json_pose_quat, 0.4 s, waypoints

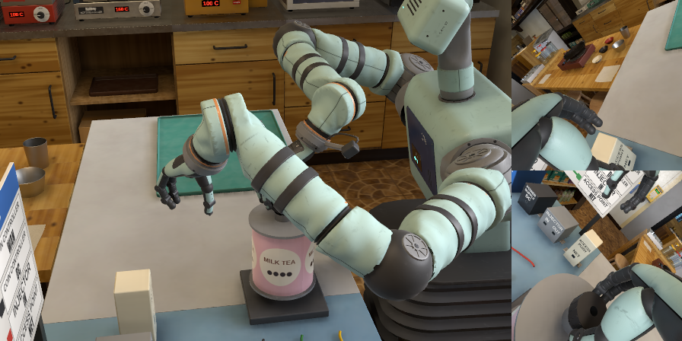R 411 147 218, 0 -1 -100, 99 14 0, 42, tips 15 13 105, 18 67 105, 4 67 105. L 570 253 281, -8 -15 -99, -87 50 0, 50, tips 13 -8 105, 18 -71 106, 4 -70 106. Base. Camera 501 1094 776, -4 -89 -46, -100 5 -1
{"right": {"position": [0.411, 0.147, 0.218], "rotation": [0.004, 0.656, 0.755, -0.004], "gripper": 0.042, "thumb": [0.015, 0.013, 0.105], "index": [0.018, 0.067, 0.105], "middle": [0.004, 0.067, 0.105]}, "left": {"position": [0.570, 0.253, 0.281], "rotation": [0.074, 0.498, -0.863, 0.043], "gripper": 0.050, "thumb": [0.013, -0.008, 0.105], "index": [0.018, -0.071, 0.106], "middle": [0.004, -0.070, 0.106]}, "base": [0.000, 0.000, 0.000]}

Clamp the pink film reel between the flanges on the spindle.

{"right": {"rotation": [0.002, 0.293, 0.956, -0.001], "gripper": 0.048, "thumb": [0.014, 0.011, 0.105], "index": [0.018, 0.070, 0.105], "middle": [0.003, 0.069, 0.105]}}
